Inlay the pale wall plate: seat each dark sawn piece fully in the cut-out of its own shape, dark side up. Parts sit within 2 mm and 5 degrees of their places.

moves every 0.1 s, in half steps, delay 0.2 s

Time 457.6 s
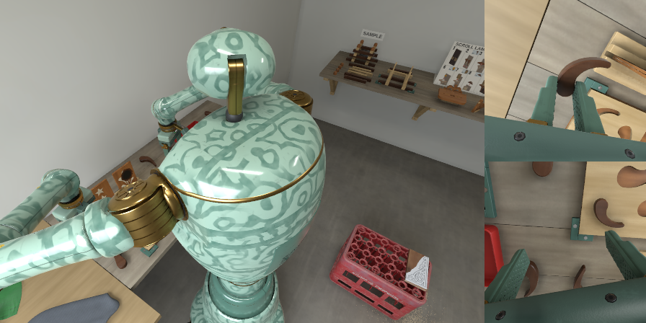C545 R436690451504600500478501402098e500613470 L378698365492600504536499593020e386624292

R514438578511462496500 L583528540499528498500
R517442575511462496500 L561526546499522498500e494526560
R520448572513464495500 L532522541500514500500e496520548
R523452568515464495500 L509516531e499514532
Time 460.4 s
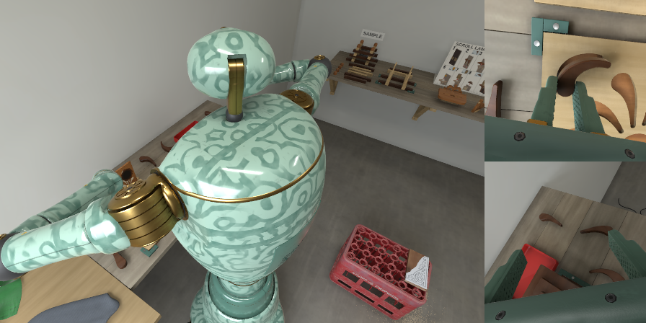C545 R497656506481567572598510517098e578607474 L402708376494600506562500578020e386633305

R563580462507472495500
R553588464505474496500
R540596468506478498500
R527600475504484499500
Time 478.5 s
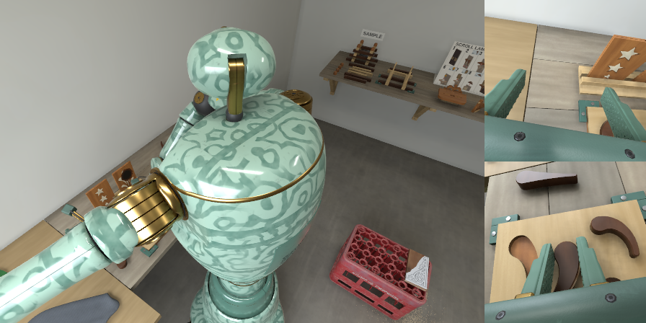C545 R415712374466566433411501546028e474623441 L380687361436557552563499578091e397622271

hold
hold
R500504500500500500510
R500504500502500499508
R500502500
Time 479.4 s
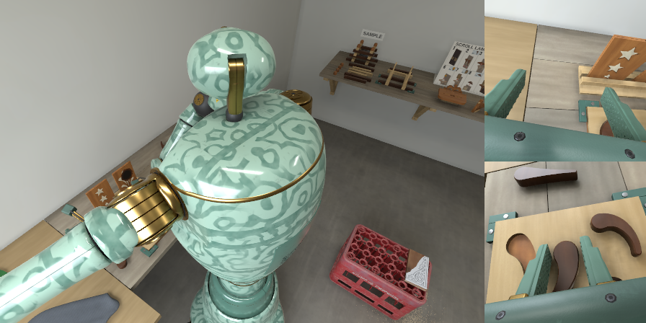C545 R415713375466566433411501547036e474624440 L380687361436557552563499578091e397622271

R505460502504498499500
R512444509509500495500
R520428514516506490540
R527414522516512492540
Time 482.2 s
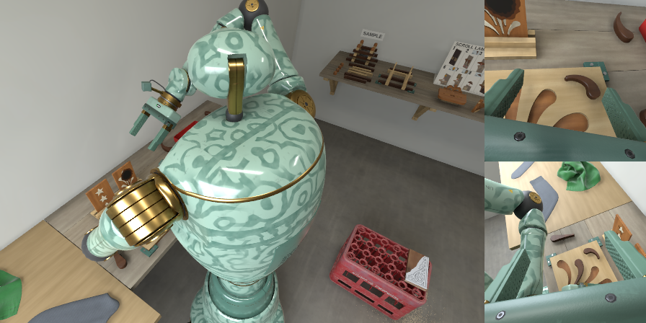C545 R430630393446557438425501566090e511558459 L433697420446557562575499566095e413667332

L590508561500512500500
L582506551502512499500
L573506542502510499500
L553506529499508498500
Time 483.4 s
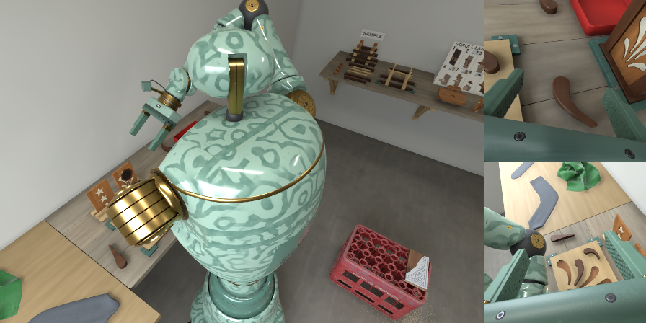C545 R430630393446557438425501566090e511558459 L464700442455557569584499555095e434668355

L479536529502498499488
L483538523
L490536514500498500500
L496528506
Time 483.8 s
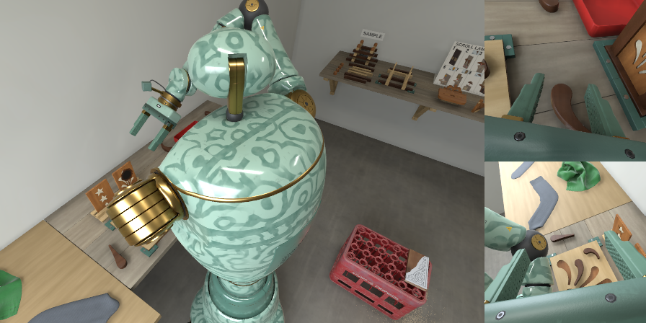C545 R430630393446557438425501566090e511558459 L460707448454556569583499556050e435667358

L500520500
hold
hold
hold
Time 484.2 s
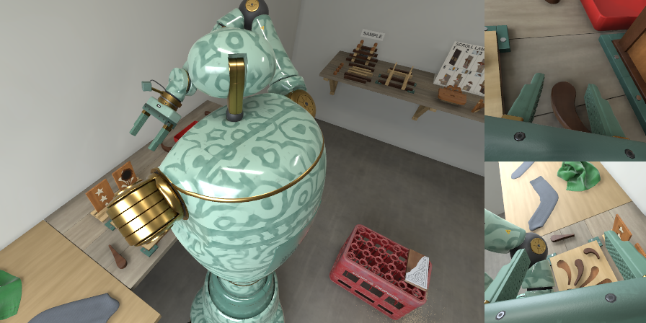C545 R430630393446557438425501566090e511558459 L459712449453557568582499557050e436666360

L500500500500500500468
hold
hold
hold
hold
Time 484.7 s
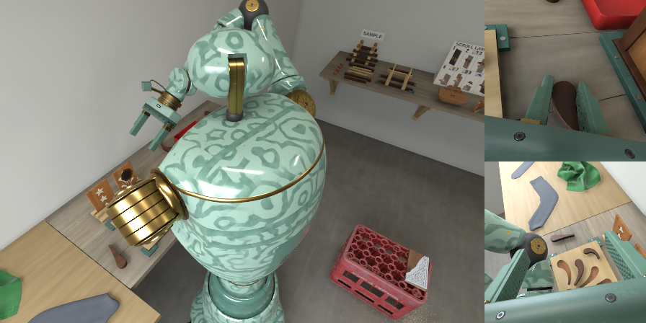C545 R430630393446557438425501566090e511558459 L459713449454557568582499557028e436666360

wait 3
R501494515497504503500 L501484502501502502500
R503488531494510507500 L499466504503504501500
R507484555489516510500 L497454503506510504500e467486502
R512482572486522514484 L492450501510518509500
R517486592485528516500 L485458495510528511500
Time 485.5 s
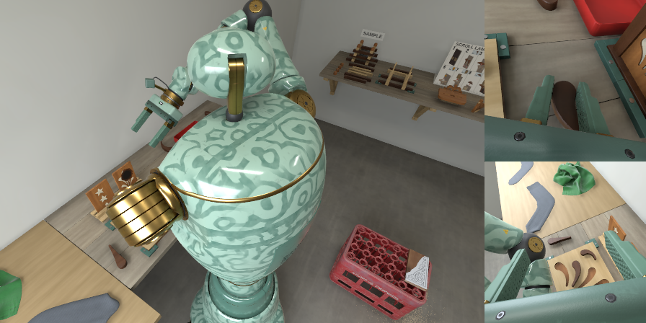C545 R430628397442554439428501570090e514560462 L459708450455555570583499555028e435666360

R521488603487530517500 L481472490510534509500
R527494609489530517500 L481484483508536505500
R529500609491530516500 L482490479505536502500
R534506609493532515500 L482496475504536501500
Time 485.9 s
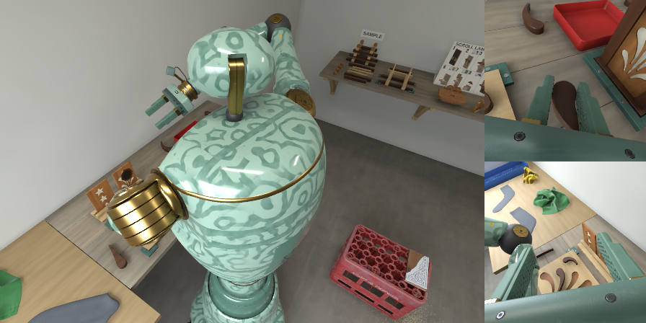C545 R434626418424540448444501583074e532573475 L456701448467547582593502537028e422661358

R537510606494530513500 L484498474503538501500
R539516607496530512500 L483500472502538499500
R543520606495530510500 L483498472501538497500
R547524604496528508500 L485500471499538496500
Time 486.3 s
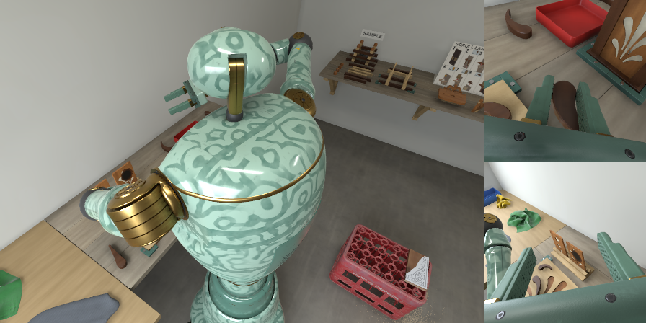C545 R441627441411529465464501593074e554589480 L453700442490545589599502510028e407651352

R547526600498526507500 L488500473499538496500
R550530597499526504500 L488500473497538497500
R553534598501526502500 L487502471497538499500
R555538593500526500500 L487502471497538499500
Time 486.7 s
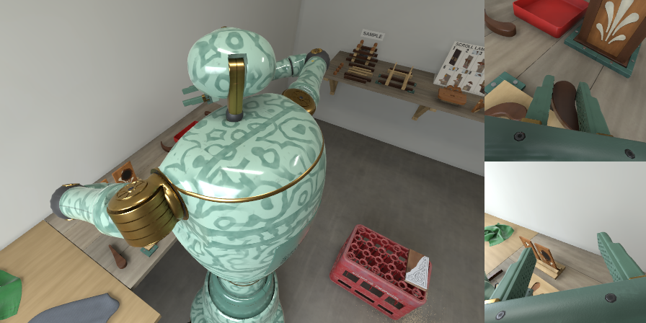C545 R451633463404523484483501599074e572601476 L450700436515545588599500483028e396641346

R556542590500526500500 L487502471496536499500
R560544589499524498500 L487502471494536502500
R563546585501522496500 L487504471494538502500
R564548583500522494500 L487508471495538504500
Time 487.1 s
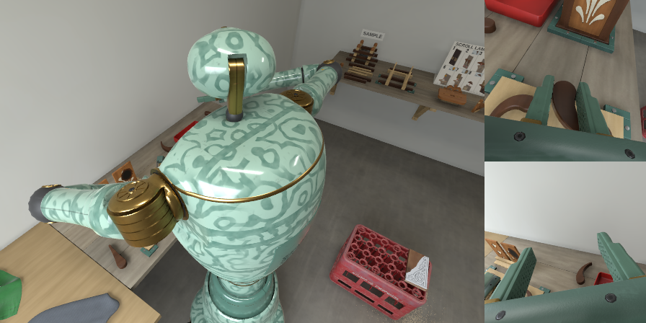C545 R463641483403523502502501600074e583608470 L447701430538548579591499457028e390634339

R566552580500522494500 L487510471493536505500
R566556576499522492500 L490510474494532507500
R568560575498520490500 L492512479494526507500
R571560572498518488500 L495516487495518504500
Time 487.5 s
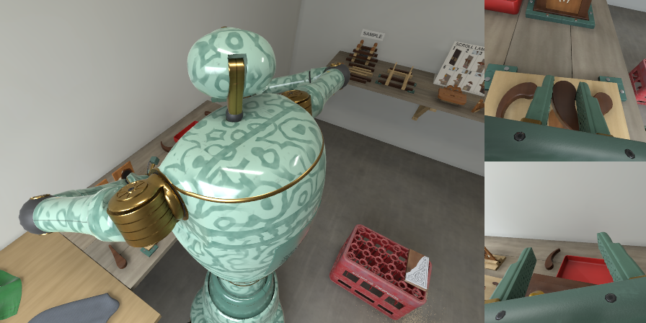C545 R477652500405528517517500598074e589608466 L444703424555553565576500435028e388635332

R572562568496518489500 L497516491495512504500
R572566563495518487500 L499510496
R571570559495516485500
R571572555494514483500 L500500500
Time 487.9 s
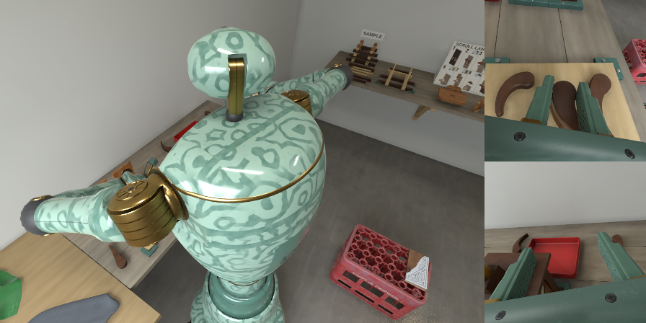C545 R492665515411536528530501595074e591608465 L443706421561557556568500426028e389636332

R572576550494514483500
R570582545494512483500
R563584539495512485500
R553582529495510487500
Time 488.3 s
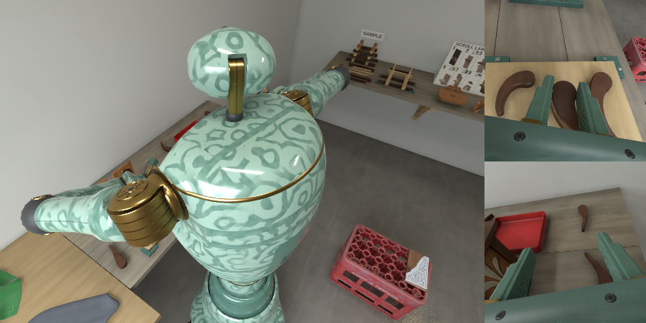C545 R507681526419547535540501592074e590610466 L443706421560557556568500426028e389636333

R542574521496506489500e472520517
R524558513497504492500
R511538507499502496500
R504522499
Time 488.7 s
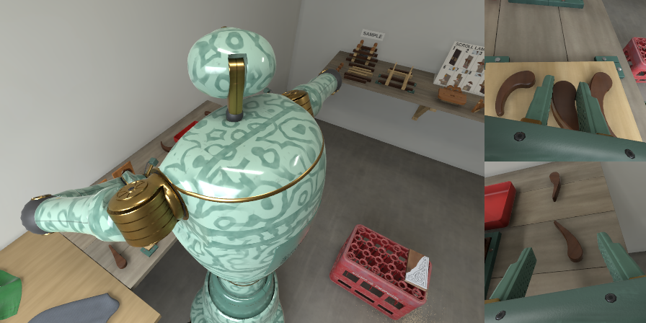C545 R517698532425555537545500589074e585615469 L443706421560557556568500426028e389636333

R502506499
hold
hold
R491508503500500500473 L501506496500496500500
R480516509 L500512494499494498500
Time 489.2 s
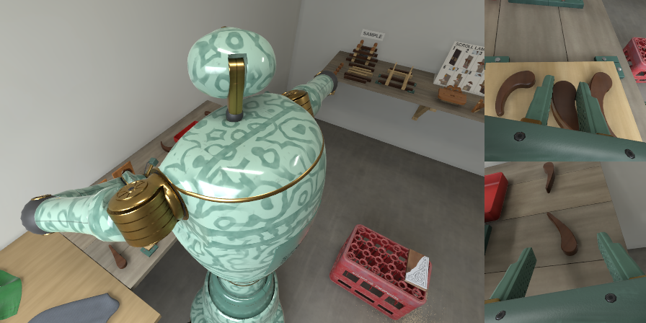C545 R518702533426556537545501589074e582617470 L443706421560557556568500426028e389636333

R469528515 L499514496499494498500
R466534517 L499514498500498500500
R471538513 L503514501500506500500
R482534509502502499500 L505514502500510500500
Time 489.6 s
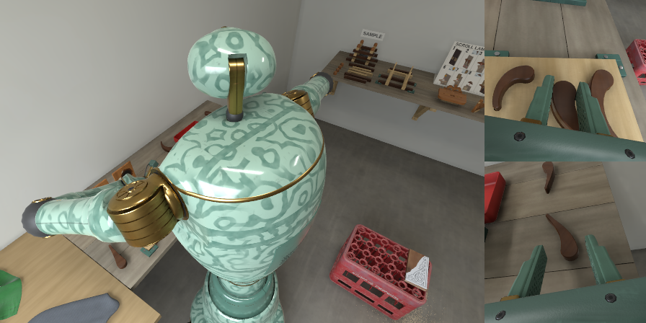C545 R514705535426556537545501589047e578621472 L443708421559557557570500428028e389638332

R491528505 L504516501
R499518503 L500512500
R500508500 L499508498
hold
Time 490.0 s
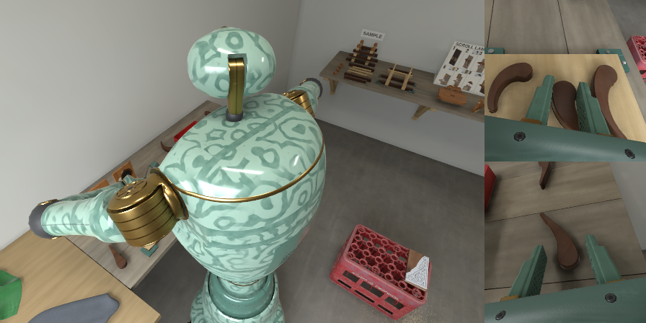C545 R510713537426556538546500589047e571627474 L443711421562557555567500425028e391641332

hold
R499500498500500500468
hold
R500500500
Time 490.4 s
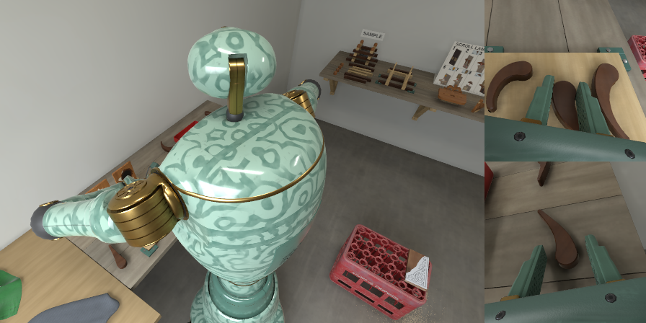C545 R510714537426556538546500589047e570628474 L443712421562557555567500425028e391641332

hold
hold
hold
R498482501 L499502498500498500510
R496462499 L499502498500498500508
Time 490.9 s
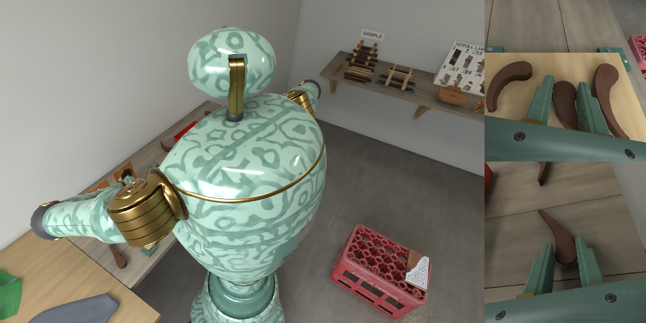C545 R510714537426556538546500589025e570628474 L443712421562557555567500425028e391642332

R489438500 L499500498
R478422497500498500500 L500494500
R461414497500496500500 L500486500
R443414495500492500500 L499480498
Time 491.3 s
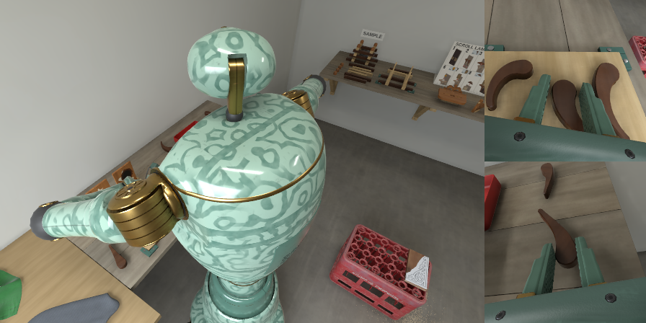C545 R508705537426556538546500589025e574623473 L443712421561556555567500426036e391642332

R424420491500490500500 L499470496
R412430487500490500500 L493462494500496500500
R404440482498488501500e457462522 L480450482502490499500
R400450477498486501500e445462524 L466440466501480497540
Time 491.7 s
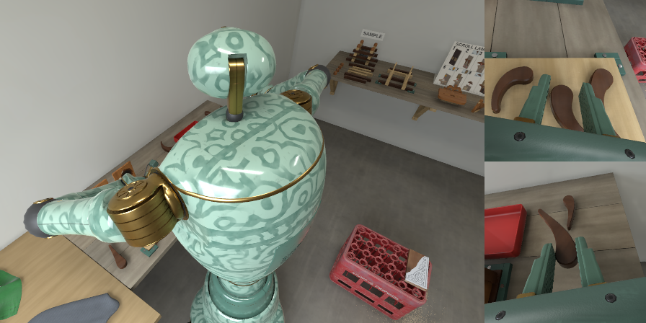C545 R495688536424556534541500591025e576614474 L443707421561557556568500426036e390638332

R399458469500484500500e442466521 L449440448503472497540
R399466462500482500500e439472518 L439448439504466499534
R400470454501480502500e438480516 L434456435504462499500
R402476448501478502500 L431464434502462499500
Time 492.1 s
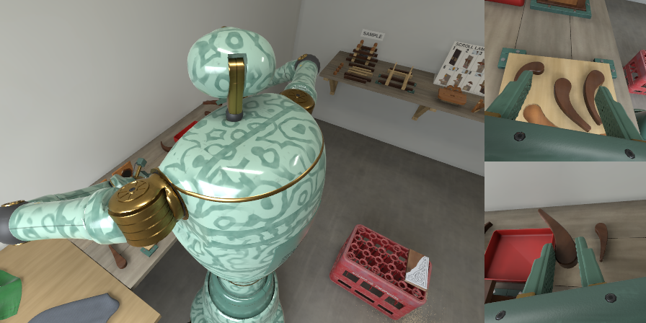C545 R474679530421556525531501595025e565607479 L434696412551555566579500438089e384628322

R406482441500476500500 L428470432502462499500
R406484434500474500500 L428472431503462501500
R413488425500472500500 L427476429503462501500
R419492419500470500500 L425480428503462501500
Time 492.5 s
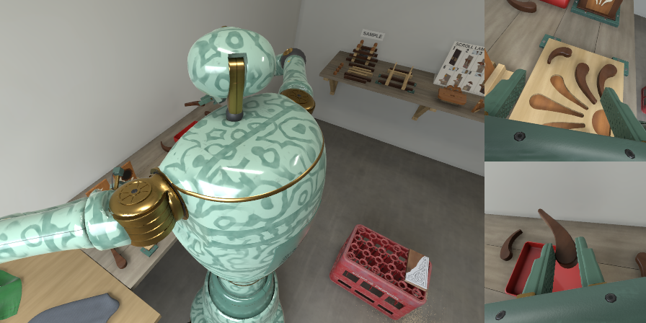C545 R453674519418556512515501599025e551603482 L420688398531554579593501463090e383617302

R425496412500468500500 L423484428500462500500
R431500406500468500500 L422486426500462500500
R440502400500466500500 L419488423500462500500e556498407
R447504396500466500500e447500494 L420492421500462500500e559502412
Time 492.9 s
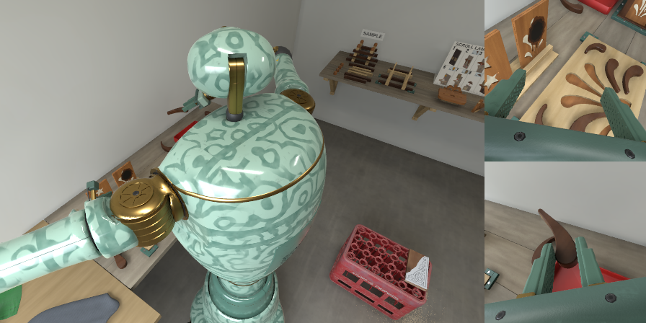C545 R436673501417556493493501600025e539602483 L403684383508553585600501490090e389612282

R456506392498466501500e449502493 L417494419498462501500
R462510390498464501500e450504491 L415498420498462501500
R470514389500462500500 L416504422497462499500
R478516387500462500500 L418508421497464497500
